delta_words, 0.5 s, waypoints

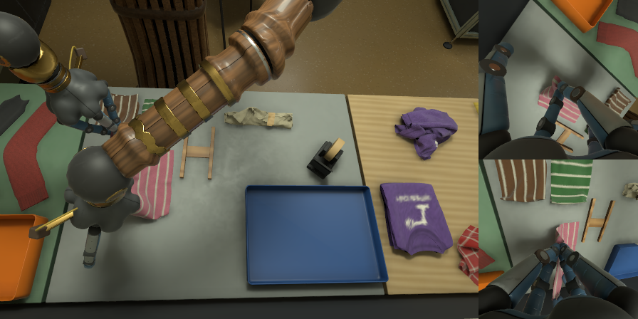R -296 614 335, 21 98 0, 73 -15 -66, 0, tips 0 -5 181, 9 4 183, -1 13 185, -11 1 184. L -273 623 114, -35 94 -1, -93 -35 10, 0, tips 0 11 183, 116 0 177, -6 -1 179, -115 0 177. Base. Camera 800, 6 93 37, 100 -7 0

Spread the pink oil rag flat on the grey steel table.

R left 53 down 54 cw 2 tipright 5t500529480i455496469m500452467r544499468 L left 58 down 51 cw 1 tipright 3t500466478i500500500m506538472r500500500 B500500500
